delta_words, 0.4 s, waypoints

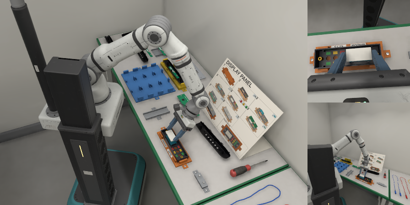R 92 1064 861, -53 82 -22, -38 0 92, 63. Base. Camera 1127, 0 70 71, 100 0 0

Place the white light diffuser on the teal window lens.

R left 1 down 3 away 1 tipaway 0 close 10 B500500500
